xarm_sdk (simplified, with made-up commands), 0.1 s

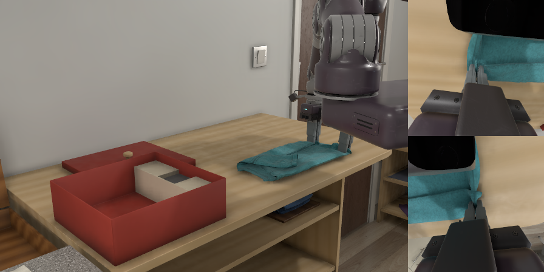R 400 -77 17, 8 9 -99, 36 -93 -5, 7. L 512 -35 17, -3 6 -100, -28 96 7, 7. Base. Camera -724 779 456, 91 -32 -28, -33 -94 -2
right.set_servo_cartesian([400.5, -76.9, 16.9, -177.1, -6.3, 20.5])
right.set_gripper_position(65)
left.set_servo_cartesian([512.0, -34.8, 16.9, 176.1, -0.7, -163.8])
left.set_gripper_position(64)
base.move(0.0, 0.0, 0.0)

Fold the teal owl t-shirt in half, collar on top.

right.set_servo_cartesian([400.5, -76.5, 15.3, -177.1, -6.2, 20.6])
right.set_gripper_position(49)
left.set_servo_cartesian([511.1, -33.4, 15.0, 176.0, -0.7, -163.8])
left.set_gripper_position(69)
